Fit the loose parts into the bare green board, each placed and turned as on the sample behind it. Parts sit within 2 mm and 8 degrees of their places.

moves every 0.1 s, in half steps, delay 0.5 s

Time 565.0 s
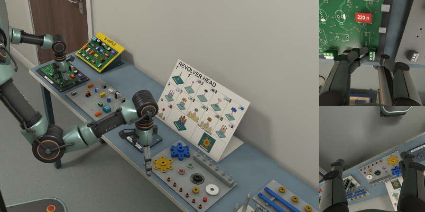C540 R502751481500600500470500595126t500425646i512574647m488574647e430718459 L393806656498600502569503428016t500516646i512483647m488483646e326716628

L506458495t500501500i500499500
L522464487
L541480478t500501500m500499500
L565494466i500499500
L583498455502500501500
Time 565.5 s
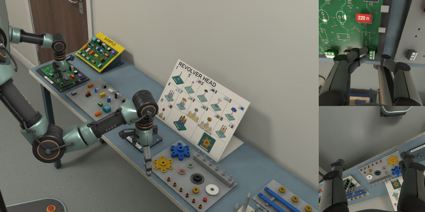C540 R502751481500600500470500595126t500425646i512574647m488574647e430718459 L393804656498600502569503428018t500518646i512483647m488483647e325716629

L596498447
L596496447
L588498451502502501500
L575500459
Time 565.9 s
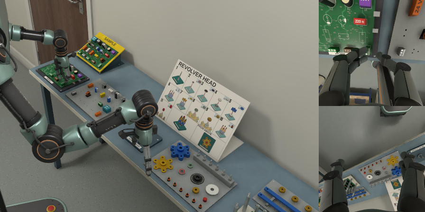C540 R502751481500600500470500595126t500425646i512574647m488574647e430718459 L398798654498600502569503428019t500519646i512482647m488482646e327716629

L554504470
L529506484
L510508493
L502506497
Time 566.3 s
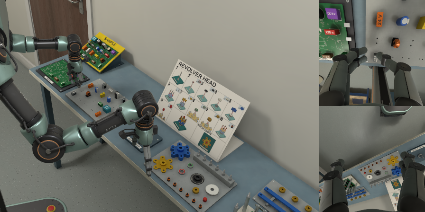C540 R502751481500600500470500595126t500425646i512574647m488574647e430718459 L417798644498600502569503428020t500519646i512482647m488482646e344726617

L497504500
hold
hold
hold
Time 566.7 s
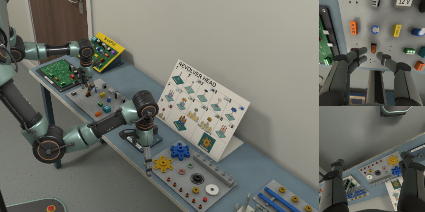C540 R502751480500600500470500595126t500425646i512574647m488574647e430718459 L429799638497600503568505427021t500519646i512482647m488482646e356729609

hold
hold
hold
L496498502
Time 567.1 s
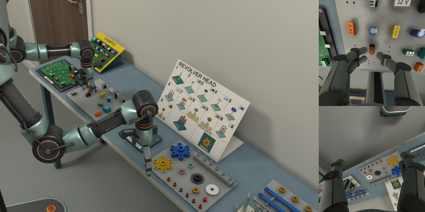C540 R502751480500600500470500595126t500425646i512574647m488574647e430718459 L429800638497600503568504427021t500519646i512482647m488482646e357729608

hold
L497500500
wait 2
L498508499
L498518499
L498524499
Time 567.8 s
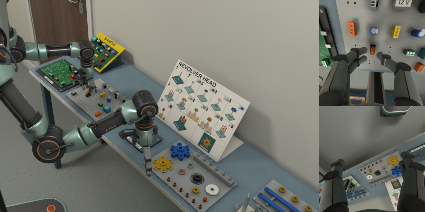C540 R502751481500600500470500595126t500425646i512574647m488574647e430718459 L429800638497600503568504427021t500519646i512482647m488482646e357729609

L498524499t500495500i500504500m500504500
L498520499i500505500m500505500
L497512500t500495500i500505500
Lt500495500i500505500m500505500
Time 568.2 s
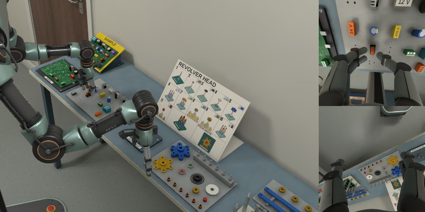C540 R502751481500600500470500595126t500425646i512574647m488574647e430718459 L429801638497600503568504427021t500519646i512482647m488482646e357729609

Lt500495500i500505500m500505500
L500498500t500499500i500506500m500505500
Lt500497498i500503499m500502499
L498498499t500493497i500504498m500504498
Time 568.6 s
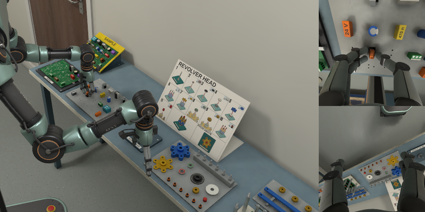C540 R502751481500600500470500595126t500425646i512574647m488574647e430718459 L429806638497600503568504427015t500516646i512484647m488484647e358729608

L497490500t500489495i500505497m500505497
L495480504t500490496
L483462513t500490496i500507497m500507497
L467448525
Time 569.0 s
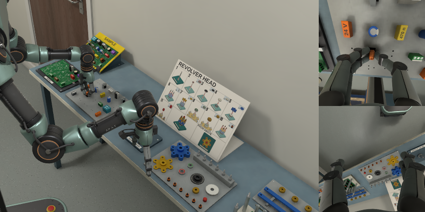C540 R502751481500600500470500595126t500425646i512574647m488574647e430718459 L429807638497600503568504427009t500513646i512488648m488487647e358729608

L444456546498500499500
L422472565
L409488577
L405496579498500499500
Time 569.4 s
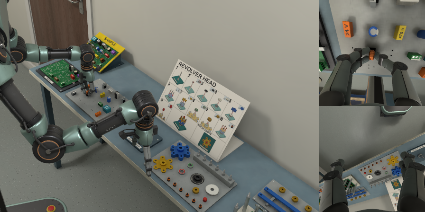C540 R502751481500600500470500595126t500425646i512574647m488574647e430718459 L429804638497600503568504427007t500512645i512488647m488487646e356729609

L412502572
L422508565
L444520546
L465528527
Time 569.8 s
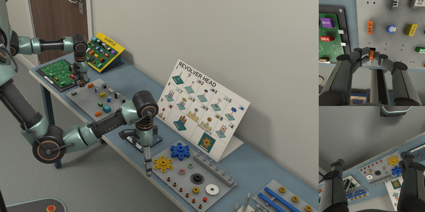C540 R502751480500600500470500595126t500425646i512574647m488574647e430718459 L418797646497600503568504427007t500512645i512488647m488487646e346726618

L484524511
L494516501500500500500
hold
hold
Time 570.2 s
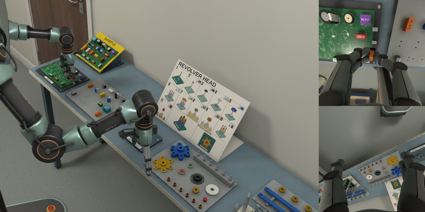C540 R502751481500600500470500595126t500425646i512574647m488574647e430718459 L401797662498600502568503427007t500512645i512488647m488487646e331715633

hold
hold
L498506499500498500500
L501512498
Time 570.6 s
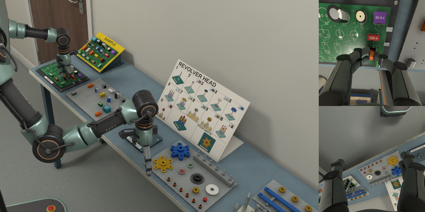C540 R502751481500600500470500595126t500425646i512574647m488574647e430718459 L396803665498600502569502427007t500512645i512488647m488487646e330715633

L501512498500498500500
L502506501
L497502500
L496500499
L494500498
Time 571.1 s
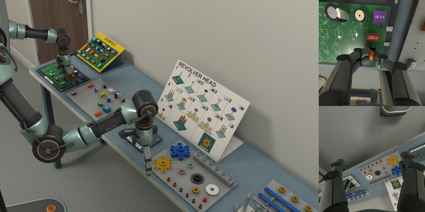C540 R502751481500600500470500595126t500425646i512574647m488574647e430718459 L396804665498600502569503428007t500512645i512488647m488487646e331715632

L495500496
L498500496
L501502496
L501504498
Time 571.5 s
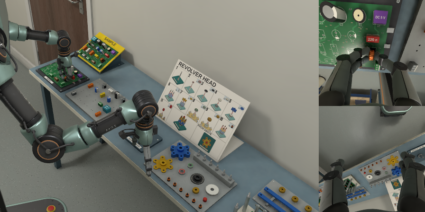C540 R502751481500600500470500595126t500425646i512574647m488574647e430718459 L397805665498600502569503428007t500512645i512488647m488488646e332716632

L497506500
hold
hold
hold
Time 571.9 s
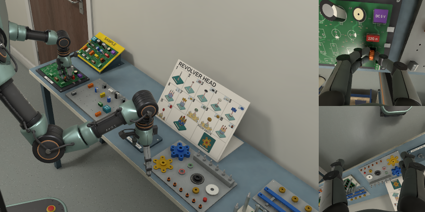C540 R502751481500600500470500595126t500425646i512574647m488574647e430718459 L396805665498600502569503428007t500512645i512488647m488488646e331716632

Lt500493497i500506498m500505498
Lt500498499i500502499m500502499
Lt500501500i500499500m500499500
Lt500502500i500498500m500498500
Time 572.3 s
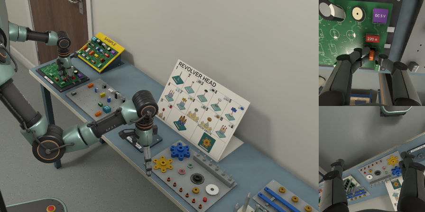C540 R502751481500600500470500595126t500425646i512574647m488574647e430718459 L397806665498600501569502428007t500512645i512488647m488488646e332716631

Lt500503500i500496500m500496500
hold
Lm500499500
hold
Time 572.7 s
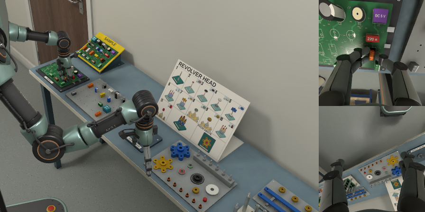C540 R502751481500600500470500595126t500425646i512574647m488574647e430718459 L397806665498600502569503428008t500513645i512488647m488488646e332716631

L501496498
L501490498
L498480499t500501500m500499500
L498464499
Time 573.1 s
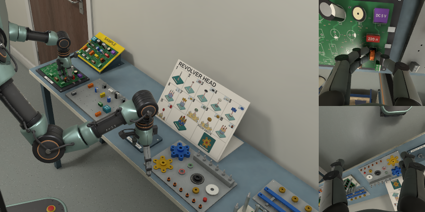C540 R502751481500600500470500595126t500425646i512574647m488574647e430718459 L396806665498600502569503428014t500516646i512485647m488484646e332716632

L502454497t500502500i500498500m500498500
L516462489t500502500
L534478478t500503500i500497500m500497500
L565492463t500502500
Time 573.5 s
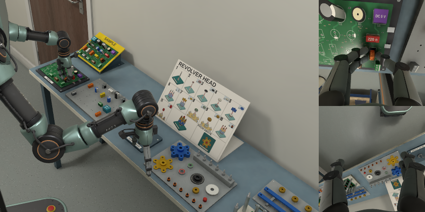C540 R502751481500600500470500595126t500425646i512574647m488574647e430718459 L397806665498600502569503428015t500517646i512484647m488485646e332716632

L590496449i500499500
L604498440502502501500
L612498436
L616498434
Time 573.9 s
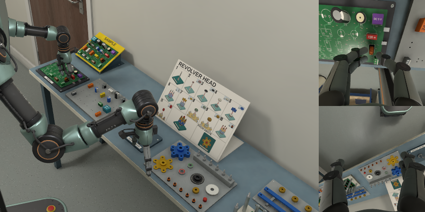C540 R502751481500600500470500595126t500425646i512574647m488574647e430718459 L399798664498600502569503428019t500519646i512482647m488483646e331714634

L612498436
L601498440503502500500
L589498447
L563504462
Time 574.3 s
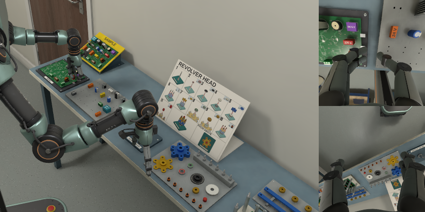C540 R502751481500600500470500595126t500425646i512574647m488574647e430718459 L414797656498600502569503428022t500520646i512481647m488481646e343722625

L535510479
L513512492
L501508498
hold
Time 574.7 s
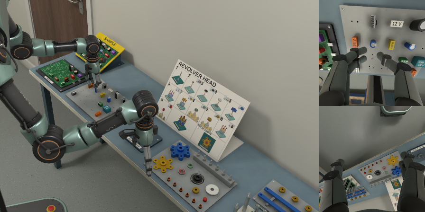C540 R502751481500600500470500595126t500425646i512574647m488574647e430718459 L438797643497600503568504427022t500520646i512481647m488481646e366727612

L497502500
hold
hold
L497506500
